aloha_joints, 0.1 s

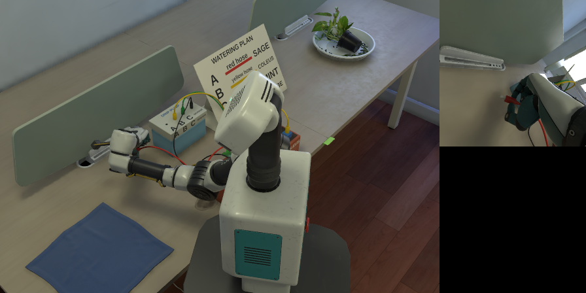R joints 30 20 61 -31 -81 70, 496 -535 77, -12 -22 -97, 21 -96 19, 4, tips 18 31 106, 19 56 108, 6 45 63, -10 41 57, -22 41 51. Torso joints 353. Base. Camera -52 689 1296, 15 -72 -68, -98 -20 0
[0.520, 0.344, 1.062, -0.541, -1.419, 1.221, 0.04, 0.018, 0.031, 0.106, 0.019, 0.056, 0.108, 0.006, 0.045, 0.063, -0.010, 0.041, 0.057, -0.022, 0.041, 0.051, 0.353, 0.000, 0.000, 0.000]

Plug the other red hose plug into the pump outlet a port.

[0.531, 0.341, 1.043, -0.618, -1.403, 1.013, 0.00, 0.017, 0.033, 0.105, 0.020, 0.049, 0.105, 0.007, 0.045, 0.063, -0.010, 0.041, 0.057, -0.021, 0.041, 0.051, 0.353, 0.000, 0.000, 0.000]
